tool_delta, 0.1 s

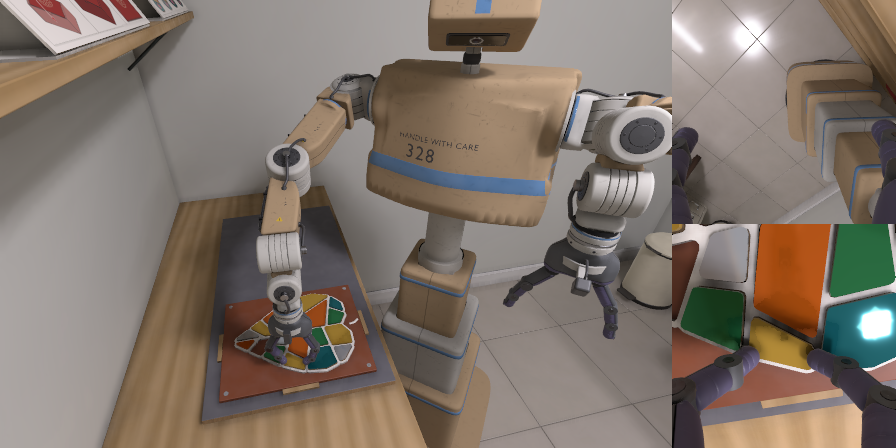R -114 706 522, 0 100 0, 100 0 -4, 35, tips 0 -27 146, 0 25 146. L 357 469 424, 0 100 0, -87 0 49, 126, tips 0 75 146, 0 -74 147. Base. Camera 753, -2 55 84, 100 3 0

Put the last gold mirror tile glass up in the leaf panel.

R500500500500500500510t500495501i500505501 L500500500500500500500 B500500500
